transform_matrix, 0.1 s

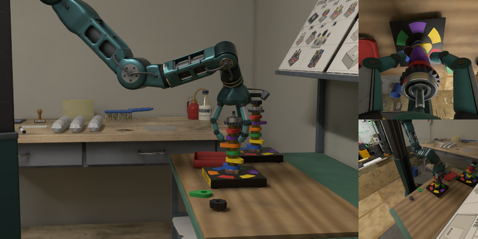R 518 -297 1029, 0 0 -100, -84 -55 0, 53, tips 0 -36 152, 30 17 152, -30 17 152. Base. Camera -276 -1417 1250, 48 87 -13, 88 -48 0
matrix: 0.550 -0.835 -0.002 0.518 -0.835 -0.550 0.002 -0.297 -0.002 0.001 -1.000 1.029; gripper: 0.053; thumb: 0.000 -0.036 0.152; index: 0.030 0.017 0.152; middle: -0.030 0.017 0.152
base: 0.000 0.000 0.000

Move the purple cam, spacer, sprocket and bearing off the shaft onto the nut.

matrix: 0.549 -0.836 -0.001 0.518 -0.836 -0.549 0.001 -0.297 -0.001 0.000 -1.000 1.030; gripper: 0.044; thumb: 0.000 -0.034 0.152; index: 0.028 0.016 0.152; middle: -0.027 0.016 0.152
